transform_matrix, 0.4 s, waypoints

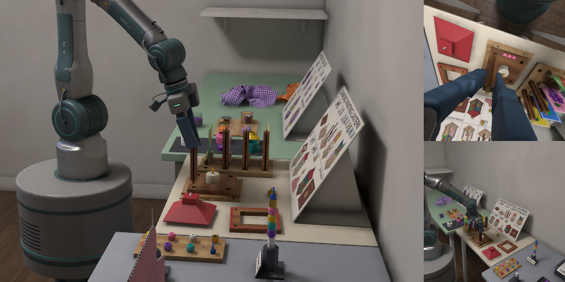R 153 -360 146, 19 -23 -96, 78 62 1, 17. Base. Camera -904 -1453 637, 68 66 -30, 70 -71 1
matrix: -0.595 0.782 0.186 0.153 0.748 0.624 -0.225 -0.360 -0.292 0.005 -0.956 0.146; gripper: 0.017
base: 0.000 0.000 0.000

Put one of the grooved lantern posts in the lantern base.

matrix: -0.596 0.782 0.180 0.152 0.748 0.623 -0.229 -0.360 -0.292 -0.002 -0.957 0.142; gripper: 0.000
